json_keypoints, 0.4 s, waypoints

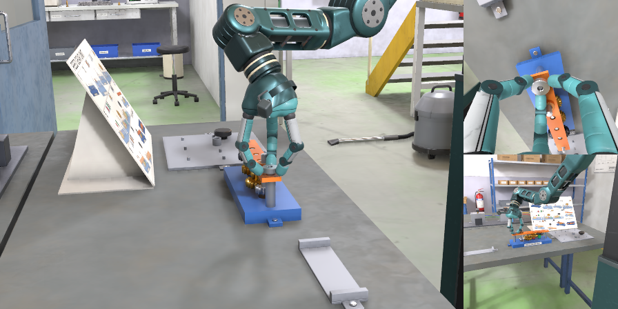R 546 99 97, 1 0 -100, 45 -89 0, 26, tips 0 -22 152, 18 11 152, -19 11 153. Camera 1050 1047 429, -40 -87 -28, -91 42 -2
{"arm": {"points": [544.8, 99.2, 217.0, 535.2, 119.6, 96.9, 556.1, 78.5, 97.1], "thumb": [0.0, -21.6, 152.2], "index": [18.2, 10.5, 152.3], "middle": [-18.6, 10.7, 152.6]}}

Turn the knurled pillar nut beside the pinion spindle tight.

{"arm": {"points": [545.6, 98.7, 216.1, 544.3, 112.2, 96.1, 548.2, 84.5, 96.2], "thumb": [0.0, -13.1, 148.4], "index": [7.6, 4.3, 146.9], "middle": [-6.9, 4.3, 146.7]}}
